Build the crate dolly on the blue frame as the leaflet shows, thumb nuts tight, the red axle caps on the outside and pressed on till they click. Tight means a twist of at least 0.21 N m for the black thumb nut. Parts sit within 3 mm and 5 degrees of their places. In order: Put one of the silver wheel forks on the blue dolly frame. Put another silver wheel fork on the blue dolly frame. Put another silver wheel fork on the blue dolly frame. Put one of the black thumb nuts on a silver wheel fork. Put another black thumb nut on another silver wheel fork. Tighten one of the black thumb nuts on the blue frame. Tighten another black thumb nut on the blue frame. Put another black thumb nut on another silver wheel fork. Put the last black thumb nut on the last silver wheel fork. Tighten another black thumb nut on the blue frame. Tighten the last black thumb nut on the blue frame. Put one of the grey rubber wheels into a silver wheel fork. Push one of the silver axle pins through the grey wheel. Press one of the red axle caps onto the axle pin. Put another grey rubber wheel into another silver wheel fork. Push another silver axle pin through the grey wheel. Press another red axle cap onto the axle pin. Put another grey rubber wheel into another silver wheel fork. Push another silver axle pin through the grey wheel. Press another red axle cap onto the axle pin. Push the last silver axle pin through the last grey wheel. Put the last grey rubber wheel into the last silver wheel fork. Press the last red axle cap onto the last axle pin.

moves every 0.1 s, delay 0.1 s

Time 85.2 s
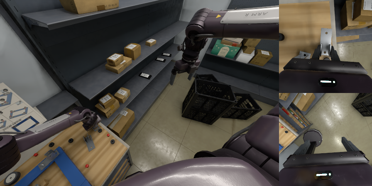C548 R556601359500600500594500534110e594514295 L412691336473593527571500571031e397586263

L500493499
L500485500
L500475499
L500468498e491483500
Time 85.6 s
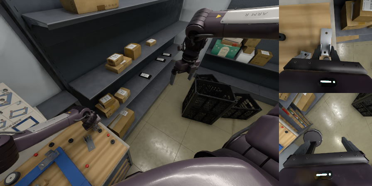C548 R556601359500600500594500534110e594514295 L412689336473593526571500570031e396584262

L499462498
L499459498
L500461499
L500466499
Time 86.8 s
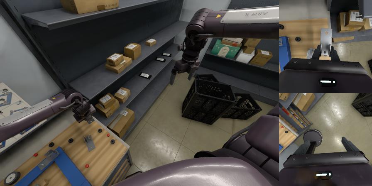C548 R557601359500600500594500534110e594514295 L412661336473593526571500571031e389572260

L500498498 B488521501
B481534501
B476541501
B476542501
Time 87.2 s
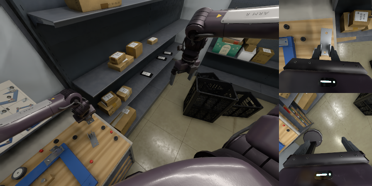C548 R555601357500600499594501534110e594514294 L410660334473593526571501571031e388571259

B480536501
B487523501
B495509500
L508500507
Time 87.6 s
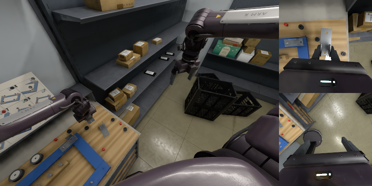C547 R557599360501600500594499534110e597514299 L413661338474593527571499571031e392572265

hold
hold
hold
hold
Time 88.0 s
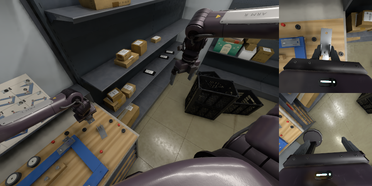C548 R556601358500600499594501534110e592514293 L412661335473593526571501570031e387571259

hold
hold
hold
hold
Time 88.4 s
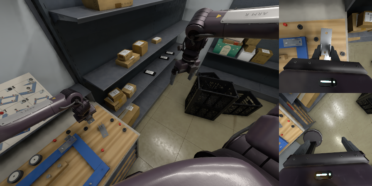C548 R557600359500600500594500534110e595514295 L412661336474593526571500570031e389572261

L500499494500503500500
L498498485499507500500
L495499472498510499500
L493500461498512499500
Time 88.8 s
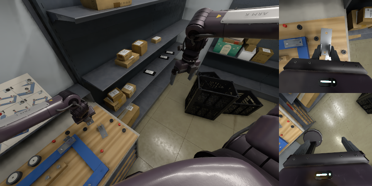C548 R556601358500600500594500534110e594514294 L411661332475593527576501565031e386571258

L492501453498513499500
L492501449498513499500
L492502447498512499500
L493502447498512499500
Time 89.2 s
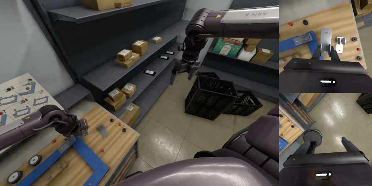C548 R557601359500600500594500534110e594514295 L408661312482594528587502549031e376569242

L493501448498512499500
L492501447498512499500
L492502447499512499500
L492502447499512499500
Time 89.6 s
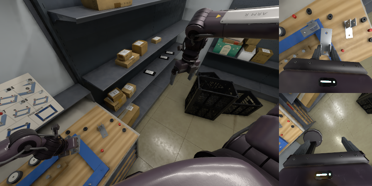C548 R557601359500600500594500534110e594514295 L405662289489595528595502532031e370566218

L492501447500512499500
L493502447500511499500
L493502447500511500500
L492501448500512500500e521479447
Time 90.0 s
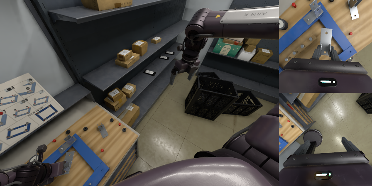C548 R556601359500600500594500534110e594514296 L402664266495596529599500515031e372559191

L492501448500512499500e525480451
L493501447500512499500e528477458
L493501448501512500500e529475465
L493502447500512500500e528476472
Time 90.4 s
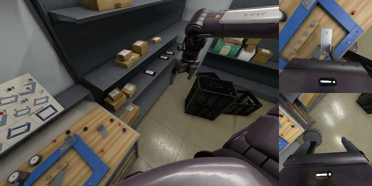C548 R556601359500600500594500534110e594514296 L398665244502595530600499497031e383549169

L493502447500512500500e526477479
L493502448501512500500e524478484
L492501448501512499500e521480488
L492501447501512499500e516483494
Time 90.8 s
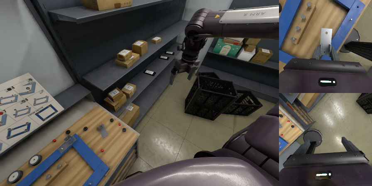C548 R556601359500600500594500534110e593514296 L394666221507595530598499479031e395538159

L493502447501512500500e512485497
L493503447502512500500e502486505
L493504448502512499500e488486517
L493505449502513499500e478490525
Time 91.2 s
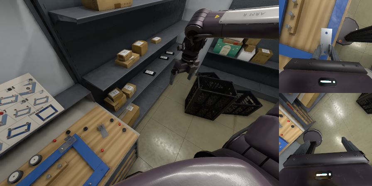C548 R556601360500600500594500534110e593514297 L391667198514594531592499461031e400530158

L493508455502514500500e475500524
L495510462502513500500e476509521
L497513476502509500500e478515518
L500515488501505500500e482518514
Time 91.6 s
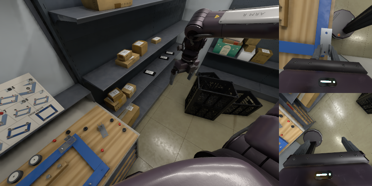C548 R556601360500600500594500534110e594514297 L388671180521593530583500444031e391530168

L501510496500502500500
hold
hold
hold
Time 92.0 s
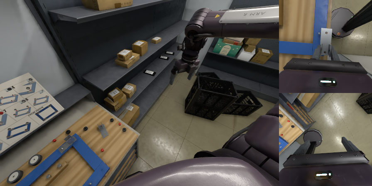C548 R556600360500600500594500534110e594514296 L388675178522593530581500441031e386534172

hold
hold
L501499499
L502500499
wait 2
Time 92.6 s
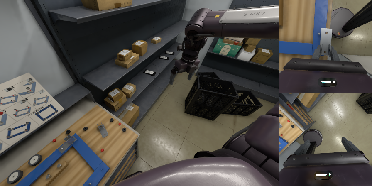C548 R556600360500600500594500534110e594514296 L388675178522593530581500442031e386534172

hold
L495500503501501500500e495503505
L490502507e491505510
L489503507500500499500e492506509
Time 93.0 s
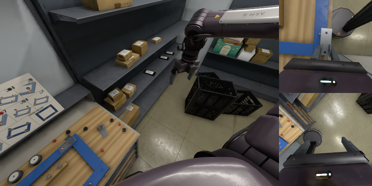C548 R556601360500600500594500534110e593514297 L386675180522593530581500441031e384535173

L490503507e495506506
L493503505501500500500e495505506
L495502503501500500500e495505506
L497502502e496504505
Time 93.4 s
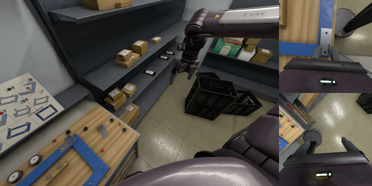C548 R556601359500600500594500534110e594514296 L382677182523592531581500441031e382538176

L499502501e497503504
L500502500e497503504
L501502499e497505503
L501503500e496505505
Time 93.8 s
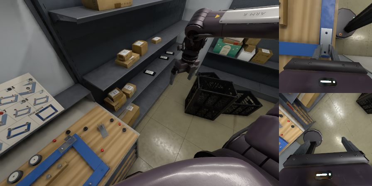C548 R556600359500600500594500534110e594514296 L381678183523592531581500441031e380539178

L501504500e496506505
L501503499e497505504
L501502499e497504504
hold
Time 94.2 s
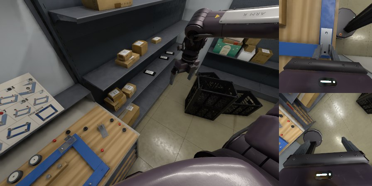C548 R556600359500600500594500534110e594514296 L381680183523592531581500441031e379542180

hold
hold
L501502499
L501506499
L501507500
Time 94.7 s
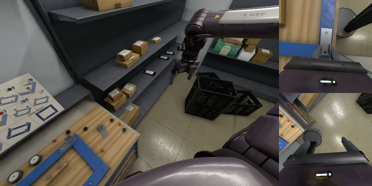C548 R556601359500600500594500534110e594514296 L381681183523592531581500441031e378543181

L501506499
L501504499
L501503499
L501501499
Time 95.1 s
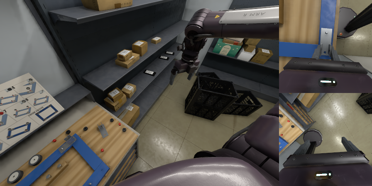C548 R556601359500600500594500534110e594514296 L381685183523592531581500441031e377546182

hold
hold
L502500499500500500525
hold
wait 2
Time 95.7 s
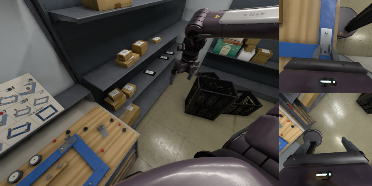C548 R556601359500600500594500534110e594514296 L381685183522593531581500441031e377547182

hold
hold
L500499500
hold
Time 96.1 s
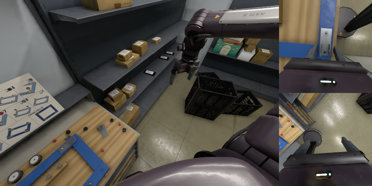C548 R556601359500600500594500534110e594514296 L382685183523592531581500441056e377547182

L501494500
L501486499
L499477499499498500500
L496471500498493500500
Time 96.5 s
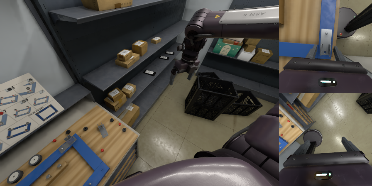C548 R556601359500600500594500534110e594514296 L382682183523592531581500441056e378544181

L486474504496485500500
L470483508494476500500
L456492512493470501500
L449497513493469501500
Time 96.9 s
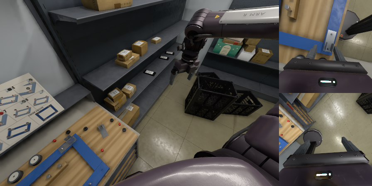C548 R556601360500600500594500534110e593514296 L374672185516594529592497461056e381533179

L447499513494470501500
L447499513496470502500
L448499514497470502500
L448499513497471502500
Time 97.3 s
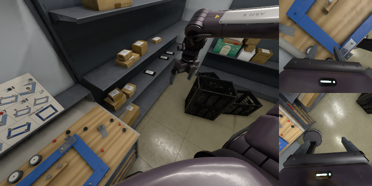C548 R556601359500600500594500534110e594514296 L351671191501597525600497507056e382534177

L448499513498471503500
L448499514500471504500
L449499514500471504500
L449499513501471504500
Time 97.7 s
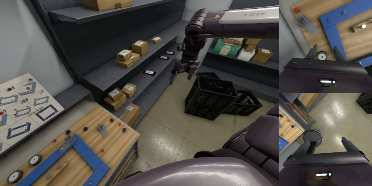C548 R556601359500600500594500534110e594514296 L327671198488597520587501550056e380540178

L449500513503470505500
L449502513503469506500
L455505512504470505500
L464510510505473505500
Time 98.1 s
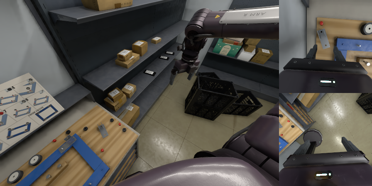C548 R556601359500600500594500534110e594514296 L304672204474595514555503583056e376551184

L476514506504479505500
L490517502502488504500
L499514499
L502507499500499501500
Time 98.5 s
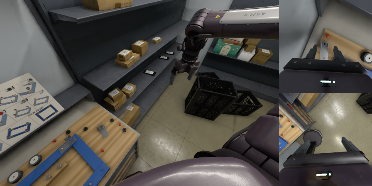C548 R557601359500600500594500534110e594514296 L293678207465593510526500597056e373561190

hold
hold
hold
hold
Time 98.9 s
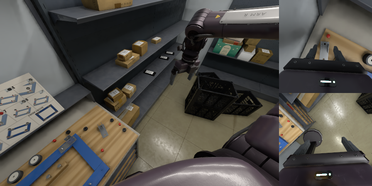C548 R557601359500600500594500534110e594514296 L293680207464593509525500597056e373563192

hold
L501498499
hold
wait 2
L502505500
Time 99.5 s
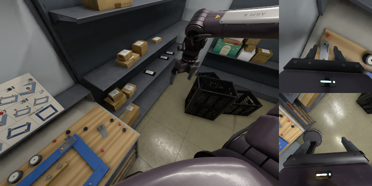C548 R557601359500600500594500534110e594514296 L292680207464593509525500597056e373563191

L501512499
L501514498
L501513498
L502512499
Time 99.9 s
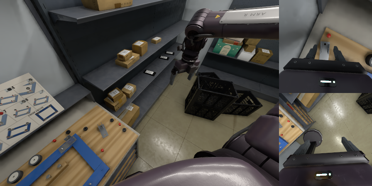C548 R557601359500600500594500534110e594514296 L292685206464593510525500597056e373567194

L502511499
L502510499
L501508500
L501504500
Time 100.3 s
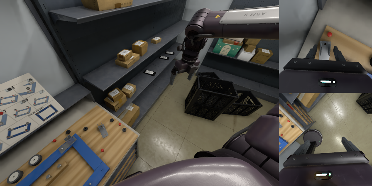C548 R557601359500600500594500534110e594514296 L293691206464593509525500597056e373572196

hold
hold
L501498499500500500460
L501498499500500500460
L501499499500500500460
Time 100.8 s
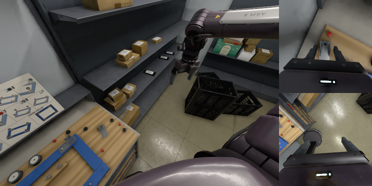C548 R557601359500600500594500534110e594514296 L293692206464593509525500597056e373573197

hold
hold
L501499499500500500460
hold
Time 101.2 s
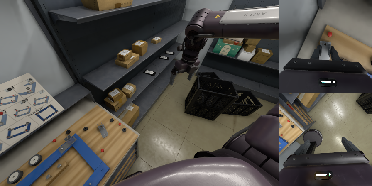C548 R557601359500600500594500534110e594514296 L293692206464593509525500597031e373574197

hold
L502497500
L502490500
L500480499
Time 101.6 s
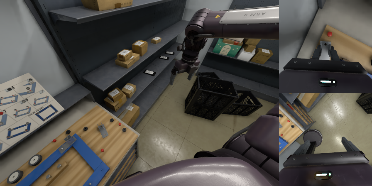C548 R557601359500600500594500534110e594514296 L293691206464593509525500597031e373573197

L501467499501499500500
L504459500501496499500
L511456502500488498500
L520459506500480497500
